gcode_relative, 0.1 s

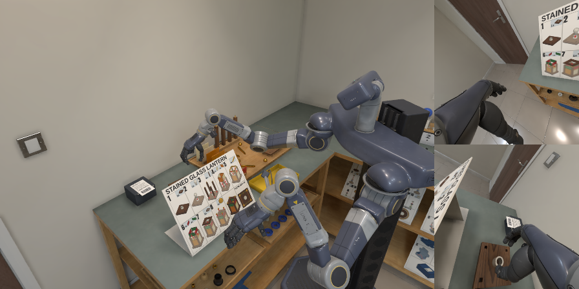R 651 -341 215, -1 0 -100, 99 12 -1, 50, tips 15 14 124, 23 78 125, 6 79 124, -10 40 65, -21 39 58. L 535 210 257, 0 0 -100, -100 0 0, 96, tips 15 12 123, 21 -106 124, 4 -106 125, -13 -107 122, -28 -104 102. Base. Camera 702 830 963, -12 -86 -49, -98 17 -4

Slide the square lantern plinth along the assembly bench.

T1 G91 G1 X9.1 Y-14.1 Z-22.1 A-0.1 B0.1 C0.9 S41.4
